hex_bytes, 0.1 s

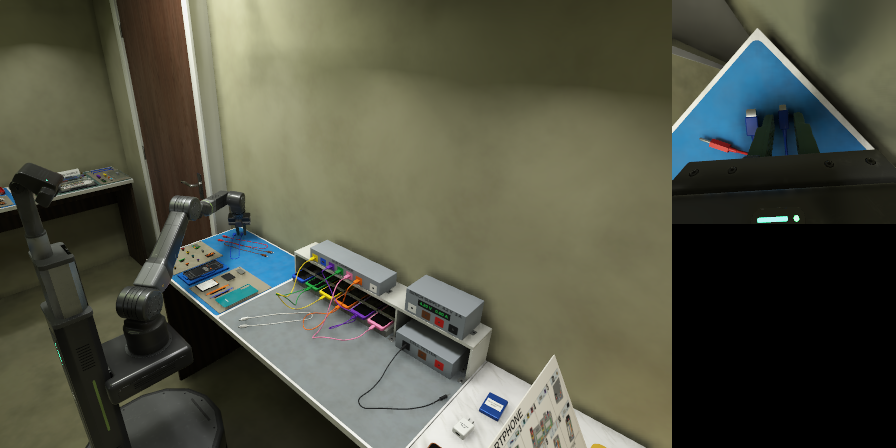R -494 998 1989, -3 96 26, 100 0 9, 24. Base. Camera 1013, 0 43 90, 100 -1 0

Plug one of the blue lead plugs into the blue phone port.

800800800800800800FFF800800800
